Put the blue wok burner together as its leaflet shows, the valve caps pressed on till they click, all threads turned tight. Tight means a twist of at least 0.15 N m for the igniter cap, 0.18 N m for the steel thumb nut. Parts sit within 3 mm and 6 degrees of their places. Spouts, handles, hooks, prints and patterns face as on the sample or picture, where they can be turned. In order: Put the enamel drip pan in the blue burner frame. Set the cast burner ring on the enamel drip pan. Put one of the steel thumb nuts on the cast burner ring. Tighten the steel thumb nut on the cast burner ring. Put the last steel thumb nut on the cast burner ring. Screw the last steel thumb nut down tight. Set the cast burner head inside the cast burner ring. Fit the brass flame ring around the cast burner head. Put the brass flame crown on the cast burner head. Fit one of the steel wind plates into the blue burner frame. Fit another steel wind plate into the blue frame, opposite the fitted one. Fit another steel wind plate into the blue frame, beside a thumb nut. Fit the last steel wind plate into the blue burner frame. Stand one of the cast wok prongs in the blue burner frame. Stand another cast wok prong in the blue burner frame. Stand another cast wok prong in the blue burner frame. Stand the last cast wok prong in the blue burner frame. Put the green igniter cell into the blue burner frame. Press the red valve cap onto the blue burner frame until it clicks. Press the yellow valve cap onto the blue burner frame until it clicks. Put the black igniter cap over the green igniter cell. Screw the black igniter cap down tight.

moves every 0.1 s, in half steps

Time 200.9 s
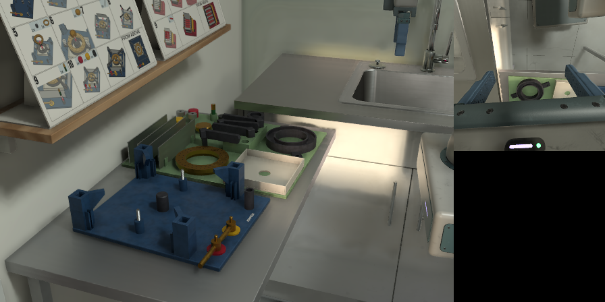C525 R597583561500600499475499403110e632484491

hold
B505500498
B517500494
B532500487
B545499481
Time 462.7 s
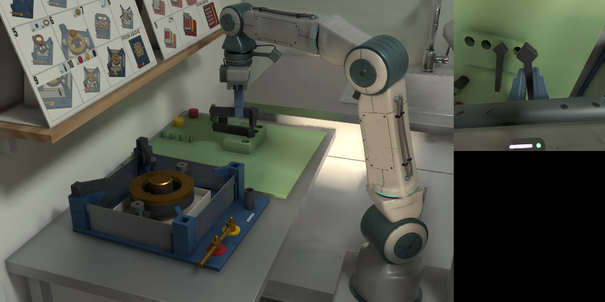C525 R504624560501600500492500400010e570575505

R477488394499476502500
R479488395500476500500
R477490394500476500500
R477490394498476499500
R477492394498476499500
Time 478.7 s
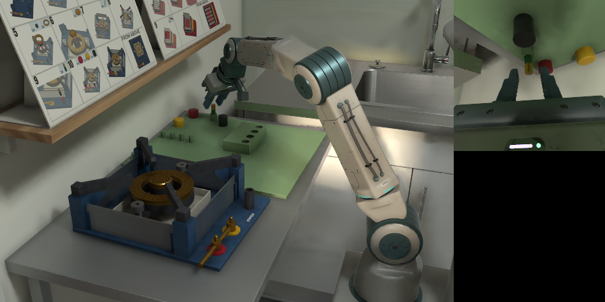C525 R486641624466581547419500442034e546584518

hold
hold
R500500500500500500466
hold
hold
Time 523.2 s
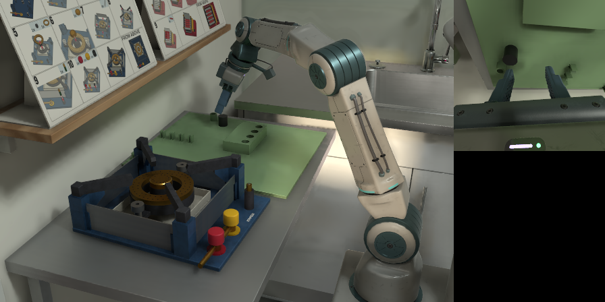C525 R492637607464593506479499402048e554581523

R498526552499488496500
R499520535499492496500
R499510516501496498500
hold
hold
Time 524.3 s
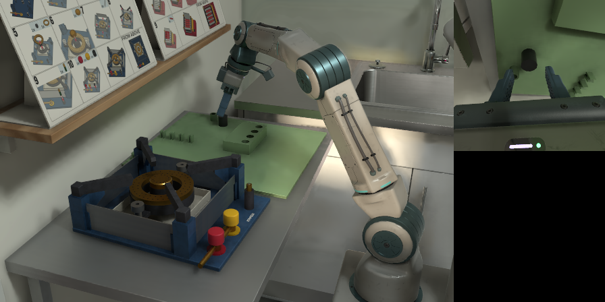C525 R493643614467594505484499401048e549586531

R500532500
R501536498
R500528500
R500516500
R500506500
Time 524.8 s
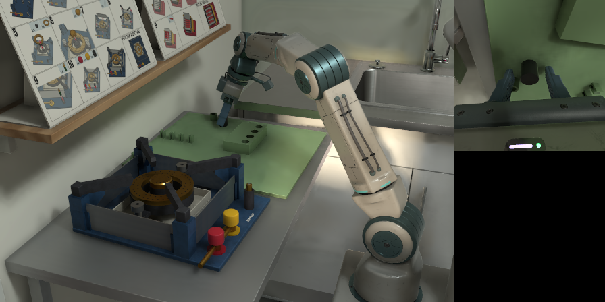C525 R493650613467594505484499401048e548586531

R500502500
hold
hold
R500500500500500500460
R500500500500500500460
R500500500500500500460
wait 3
R500500500500500500461
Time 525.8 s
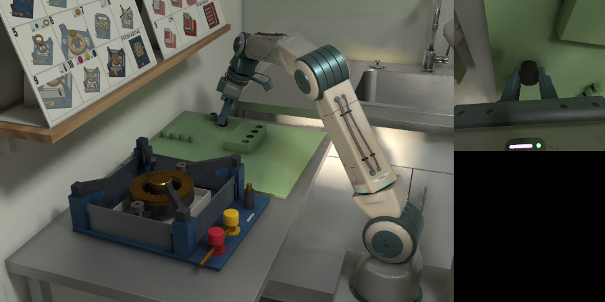C525 R493650613467594504484499401026e548586531

hold
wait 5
R501488498
R502476494500498500500
R504466482500492500500
R504464468500486500500
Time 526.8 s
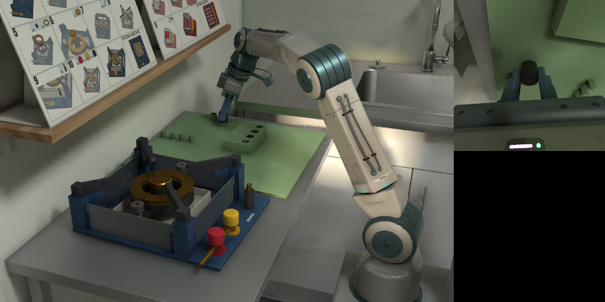C525 R493646612467594504487499401025e550585530

R509454446500480500500
R514448431500474500500
R517448413498470499500
R519456401498470499500
R521462393500468500500
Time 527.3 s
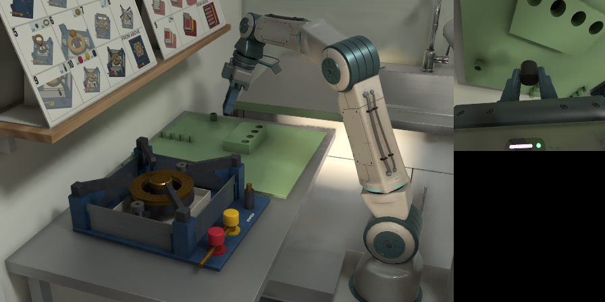C525 R497633592466594496510499401025e563578519

R522470392500468500500
R520476389498468499500
R521480387498468499500
R522482390498470499500
R522484390498470499500
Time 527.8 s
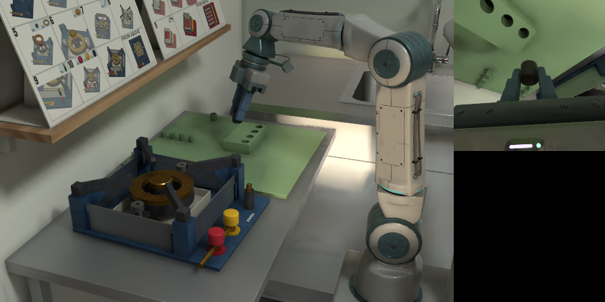C525 R503626562469594486539499408025e584573508

R520486389498468499500
R521488387500468500500
R521490387500468500500e568504492
R520492389498468499500e559506498
R519496388498468499500e548508501
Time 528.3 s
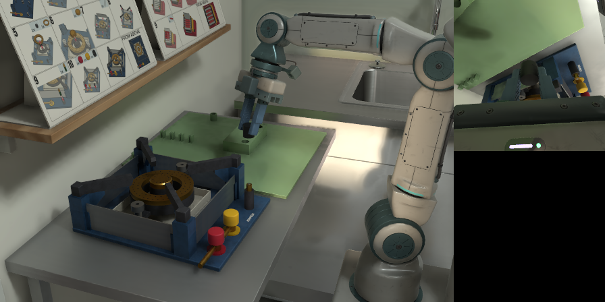C525 R509623532475594478564499423025e602573504

R515498387498466499500
R508506389500464500500
R498516394500464500500
R490528411500466500500
R484532432498470499500
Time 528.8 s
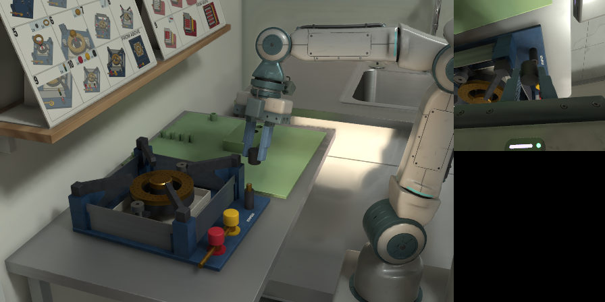C525 R511626503483594471585499448025e608574504

R483530455498478499500
R485522474500484500500
R493512489
hold
hold
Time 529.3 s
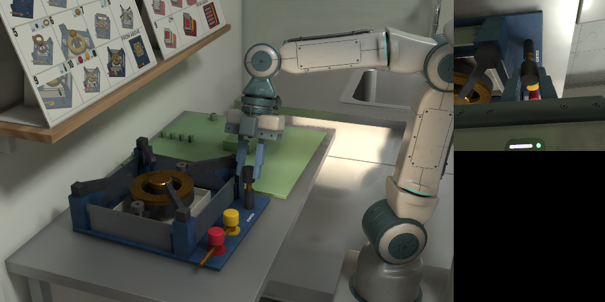C525 R508631496487594469591499459025e604574505

hold
R502506501
R502512501
R500514500
R500514500
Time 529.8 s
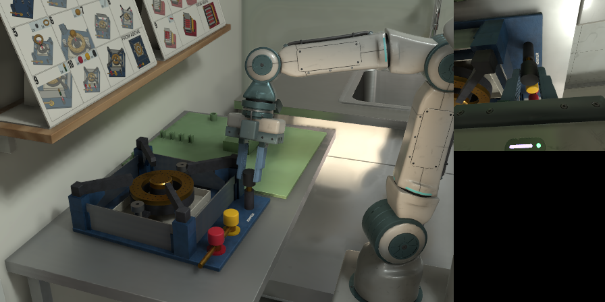C525 R508634496487594469591499459025e604574505

R500520500
R500526500
R500522500
R500512500
R500504500
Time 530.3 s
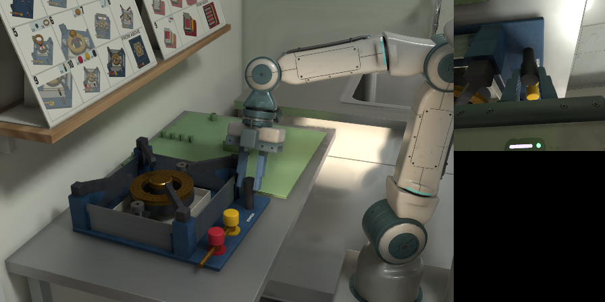C525 R508638496487594469591499459026e603574505

hold
hold
R500504500500500500514
hold
hold
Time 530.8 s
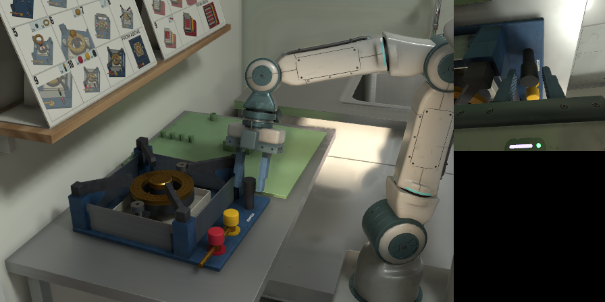C525 R508639496487594469591499459039e604574505

hold
R499498502507500498500
R499498502517500493500
R501498503525500489500
R501496503528500486500
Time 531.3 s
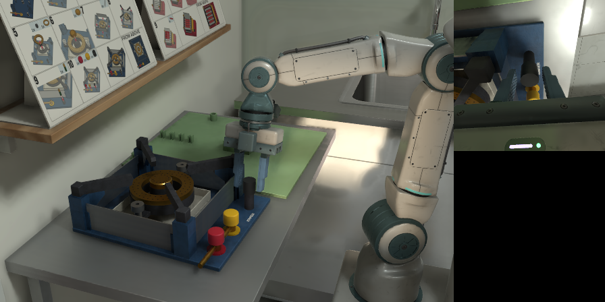C525 R509638497492598482591499459039e602573504

R501496503530500486500
R501498504530500486500
R501496503521476492500
R500498500509436497500
R502500501503408499500
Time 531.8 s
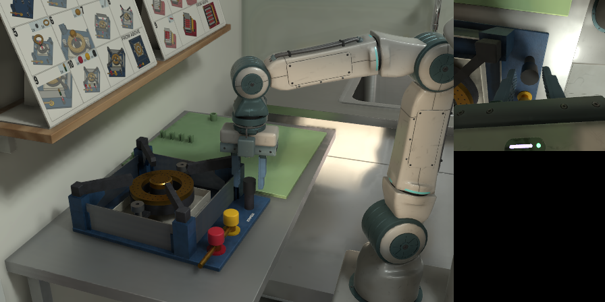C525 R509638497501600500599499488039e596573503

R499500502500400500500
R500500500500398500500
R500500500500398500500
R500500500500398500500
R500500500500398500500
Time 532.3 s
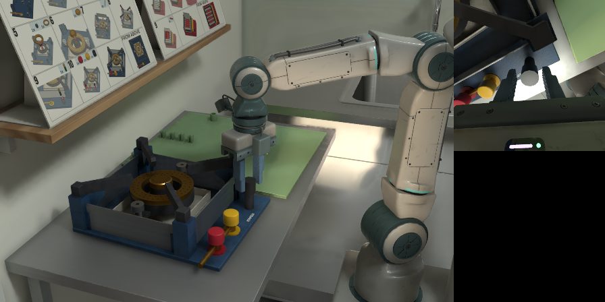C525 R509638497501600500567499574039e596573505

R500500500500398500500
R500500500500398500500
R500500500500422500500
R500500500500462500500
hold
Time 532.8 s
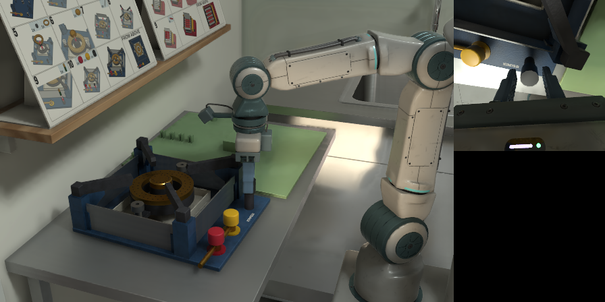C525 R509638497501600500509500600039e596573506

hold
R500500500500500500460
hold
hold
hold
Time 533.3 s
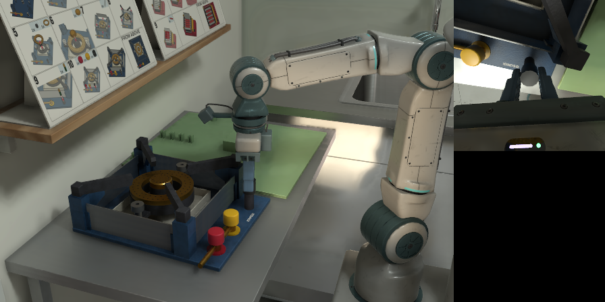C525 R509638497501600500509500600026e596573506

R500500500500508500500
R500500500500546500500
R500500500500586500500
R500500500500604500500
R500500500500606500500
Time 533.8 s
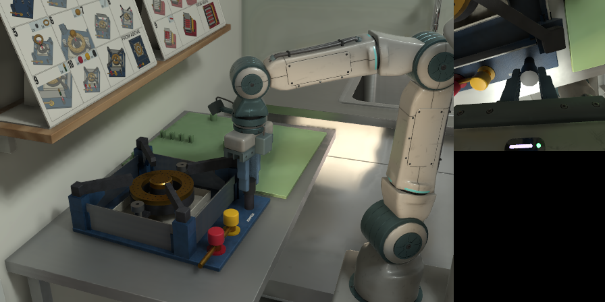C525 R509638498501600500566499575026e596573505

R500500500500608500500
R500500500500608500500
R500498500500608500500
R501498498500608500500
R499498497500608500500
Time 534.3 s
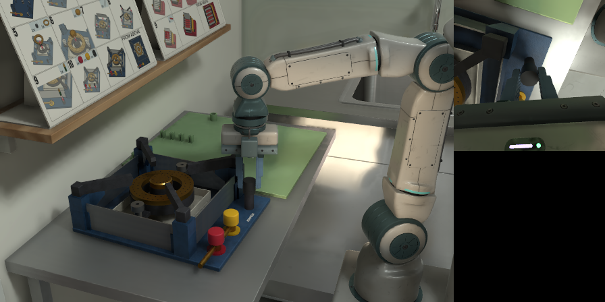C525 R509638498501600500599499485026e596573503

R498498499500608500500
R498498499500608500500
R498498499500610500500
R498498499500610500500
R498498499500608500500
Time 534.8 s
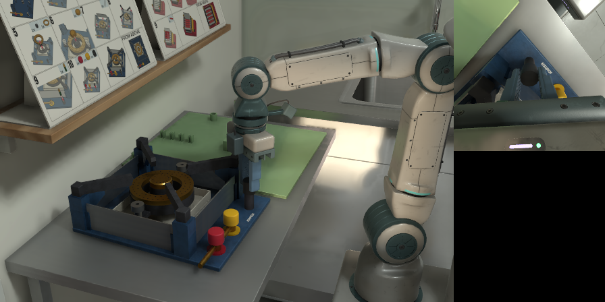C525 R509638497501600499540499408026e597573501

R498498499500608500500
R498498499500608500500
R498498499500608500500
R497498501500608500500
R497498501500608500500
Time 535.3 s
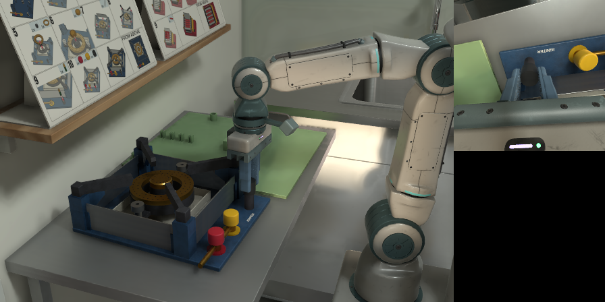C525 R509638497501600499444500417026e597573499

R497498501500608500500
R497496501500608500500
R497496501500610500500
R499496502500610500500
R499496502500608500500e500500500
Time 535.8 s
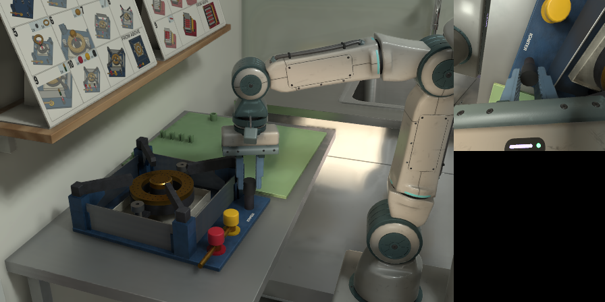C525 R509638497501600499400501504026e597573497

R499496502500608500500
R499496502500608500500
R499496502500608500500
R499496502500608500500
R501496503500608500500
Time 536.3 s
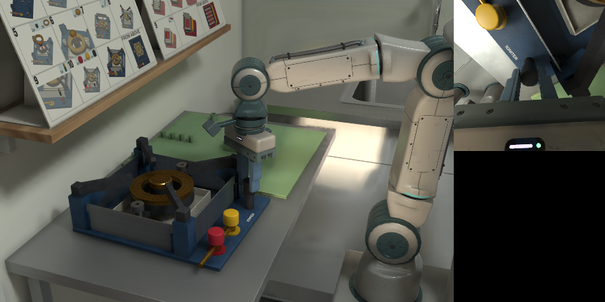C525 R509638497501600499450501586026e597573496

R502496501500602500500
R502496501500564500500
R502496501500524500500
hold
hold
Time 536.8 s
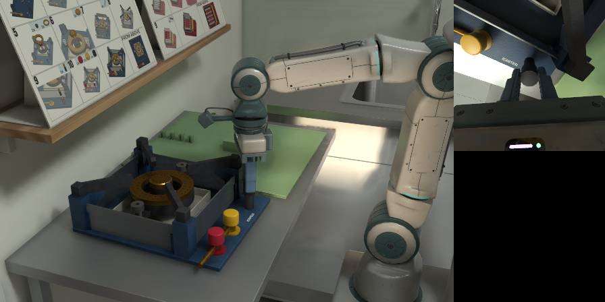C525 R509638497501600499487501599026e597573495

R502496501500498500514
hold
hold
hold
R500500500501492498500
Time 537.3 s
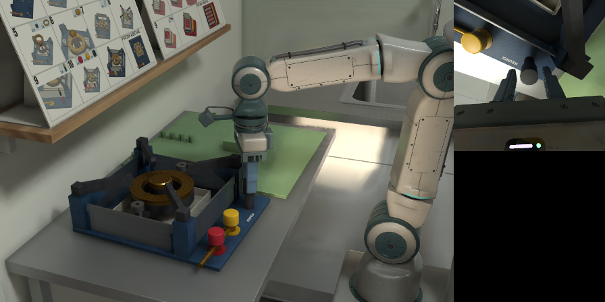C525 R509638497501600500486500599040e597573495

R500500500501454498500
R500500500500414500500
R500500500500396500500
R500500500500392500500
R500500500500392500500
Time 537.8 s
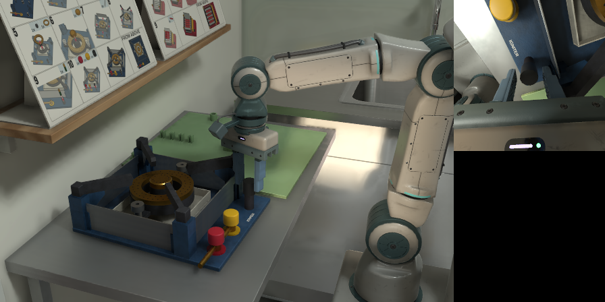C525 R509638497501600500418501557040e597573496

R500500500500392500500
R500500500500392500500
R500500500500392500500
R500500500500392500500
R500500500501392498500
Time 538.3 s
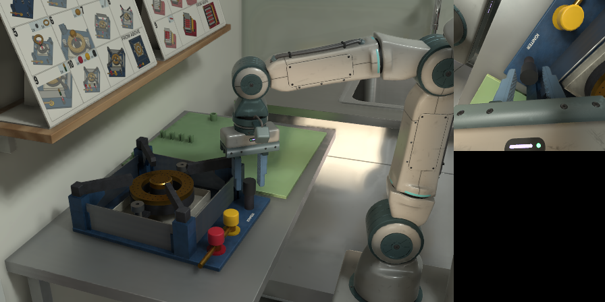C525 R509638497501600500408500461040e597573498

R500500500501392498500
R500500500500392500500
R499500502500392500500
R500498500500392500500
R500500500500392500500
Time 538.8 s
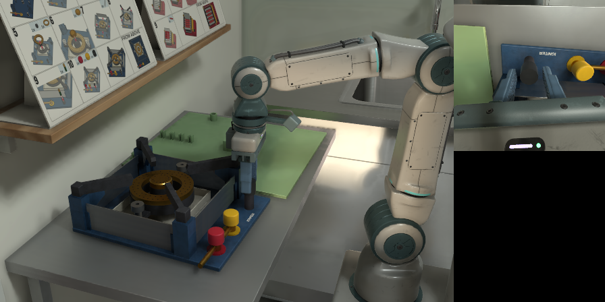C525 R509638497501600500484500401040e597573500

R500500500500390500500
R500500500500390500500
R500500500500392500500
R500500500500392500500
R500500500500392500500
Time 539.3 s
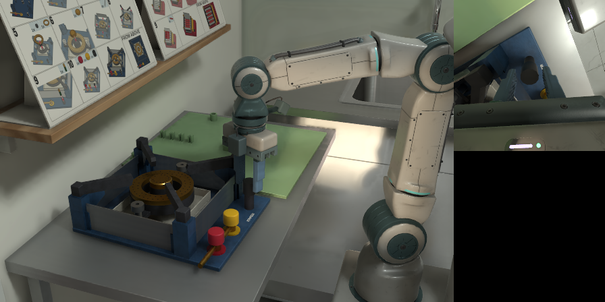C525 R509638497501600499576499435040e597573502

R500500500500392500500
R500500500500392500500
R499500502500392500500
R500500500502392501500
R500500500502392501500
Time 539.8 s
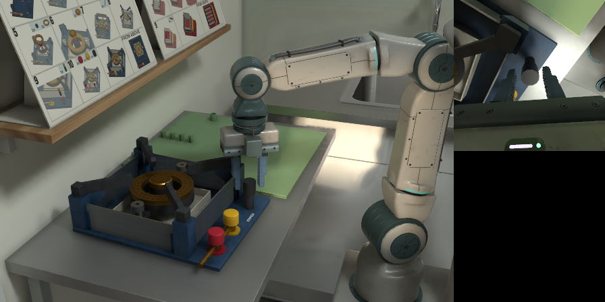C525 R509638497501600500596499529040e596573504

R502498501500392500500
R501498503500392500500
R500500500500392500500
R500502500500392500500
R500500500500398500500
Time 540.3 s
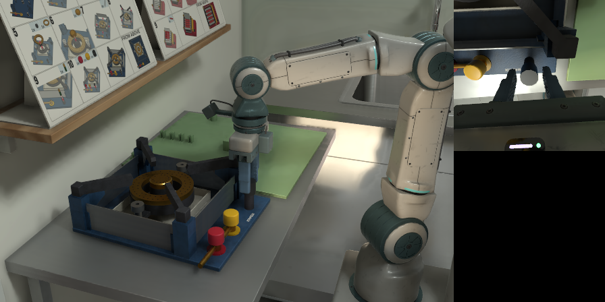C525 R509638497501600500527500596040e596573505

R500498500500436500500
R500500500500476500500
hold
R500500500
R500500500500502500460
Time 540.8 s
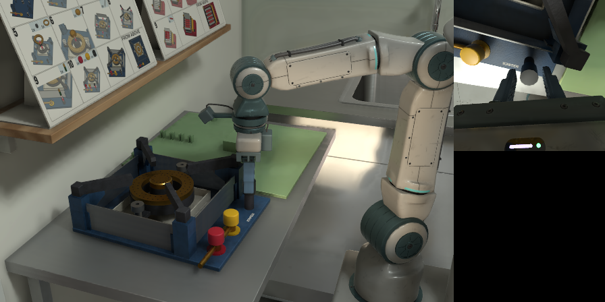C525 R509638497501600500508500600037e596573506

R500500500
hold
hold
R500500500500508500500
R500500500500546500500
R500500500500586500500
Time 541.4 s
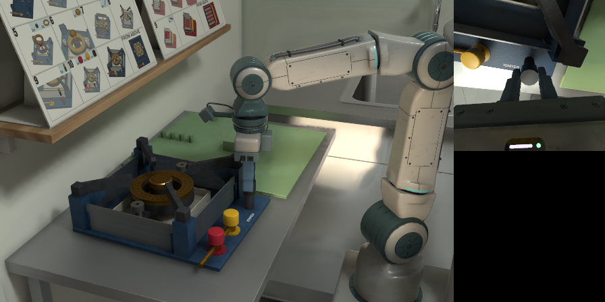C525 R509638497501600500522500597026e596573506

R500500500500606500500
R500500500500612500500
R500500500500612500500
R500498500500612500500
R500498500500612500500
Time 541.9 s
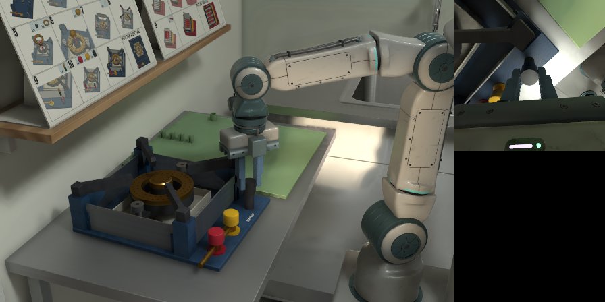C525 R509638497501600500595499532026e596573503

R500498500500610500500
R500498500500610500500
R498498499500612500500
R498498499500612500500
R498498499500612500500
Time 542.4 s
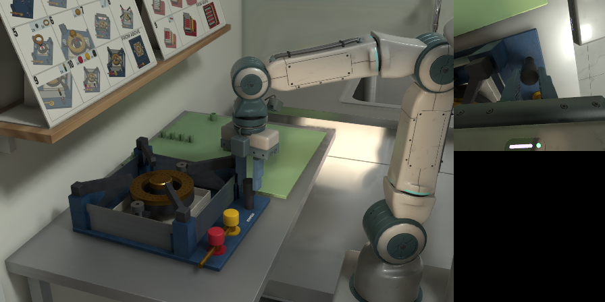C525 R509638497501600500576499435026e596573502

R498498499500612500500
R498498499500612500500
R498498499500610500500
R498498499500610500500
R498498499500612500500
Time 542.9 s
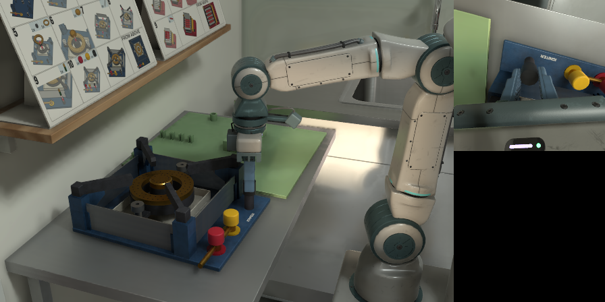C525 R509638497501600499483499402026e597573500

R497498501500612500500e500500500
R497498501500612500500
R497496501502612501500
R497496501502612501500
R499496502500610500500
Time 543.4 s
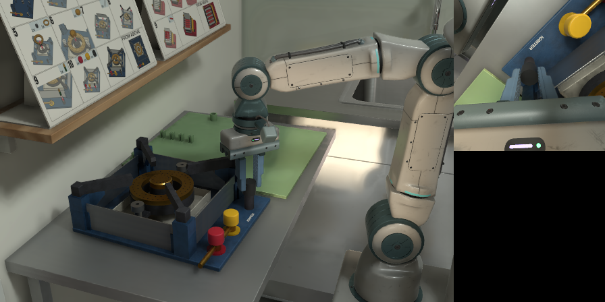C525 R509638497501600499406501465026e597573498

R499496502500610500500
R499496502500612500500
R499496502500612500500
R499496502500604500500
R499496502500566500500
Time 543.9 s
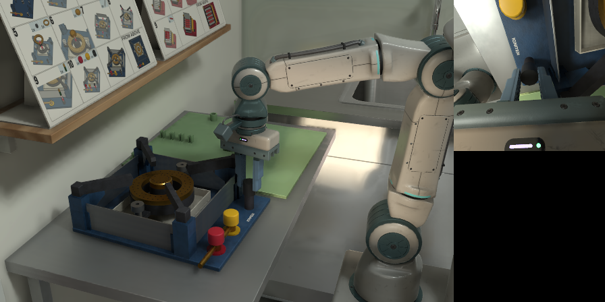C525 R509638497501600499421501561026e597573496

R499496502500524500500
hold
R499496502500500500500
hold
R499496502500500500514
R500496500
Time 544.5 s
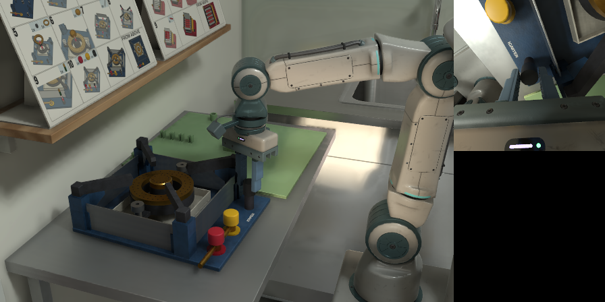C525 R509638497500600500428501570040e597573496

hold
hold
R500500500500492500500
R500500500500456500500
R500500500501416498500
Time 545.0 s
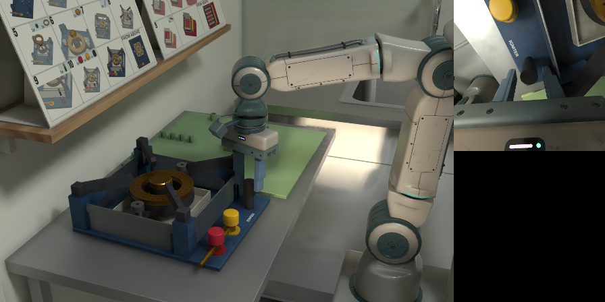C525 R509638497500600499420501559040e597573496

R500500500501398498500
R500500500500394500500
R501500503500394500500
R502500501500394500500
R500500500500396500500
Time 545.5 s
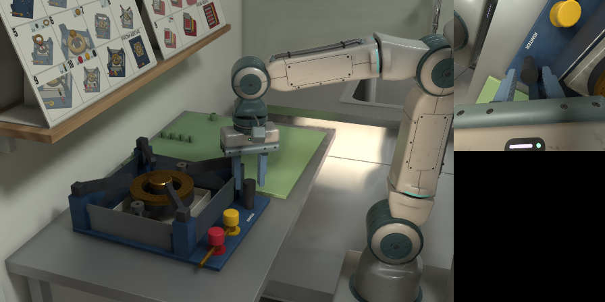C525 R509638498501600500403501477040e597573498

R500500500500396500500
R500500500500394500500
R500500500500394500500
R500500500500396500500
R500500500501396498500
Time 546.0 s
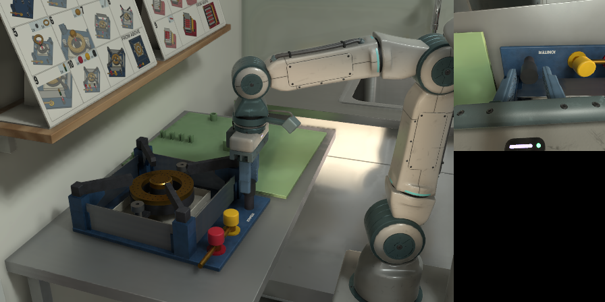C525 R509638497501600500474500403040e597573500

R500500500500394500500
R499500502500394500500
R500500500500394500500
R500500500500394500500
R500498500500396500500
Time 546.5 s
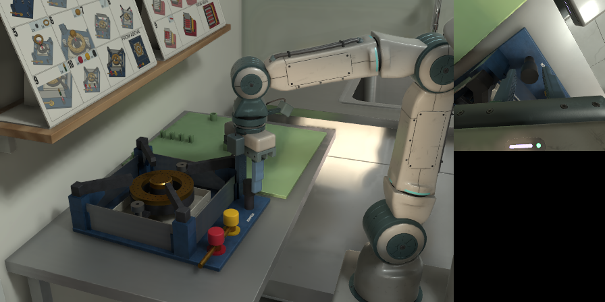C525 R509638497501600499567499425040e597573502

R500498500500396500500
R500500500500394500500
R500500500500402500500
R500500500500438500500
hold
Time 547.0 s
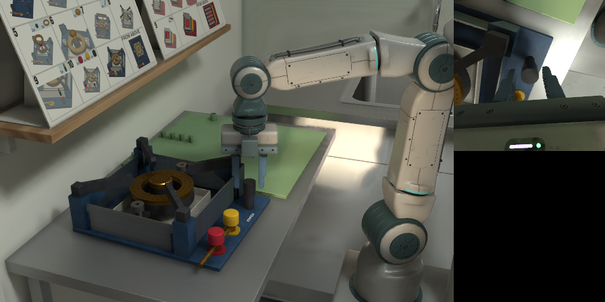C525 R509638497501600499600499501040e596573503

hold
hold
R500500500500500500460
hold
hold
hold
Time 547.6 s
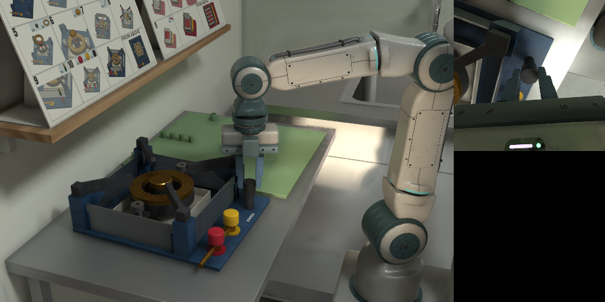C525 R509638497501600499600499502026e596573503

R500500500500524500500
R500500500500568500500
R500500500500598500500
R500500500500608500500
R500500500500610500500
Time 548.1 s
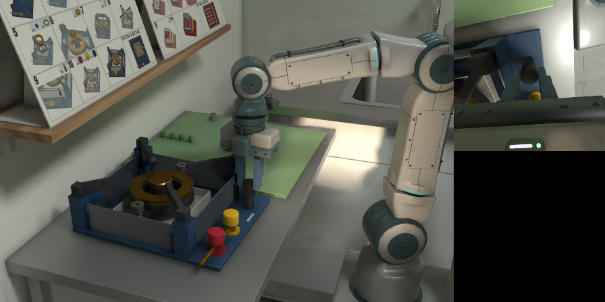C525 R509638497501600499582499443026e597573502

R500500500500610500500
R499500502500614500500
R500500500500618500500
R499500502500594500500
R499500502500550500500
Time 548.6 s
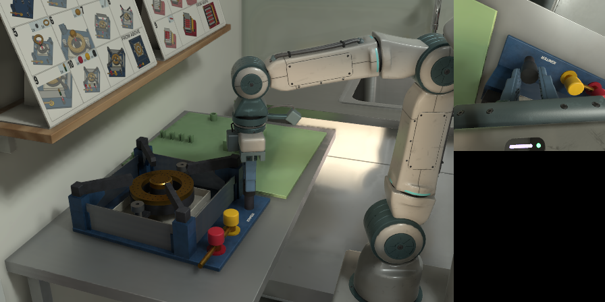C525 R509638497501600500504500400026e597573500

hold
hold
R500500500500508500514
hold
hold
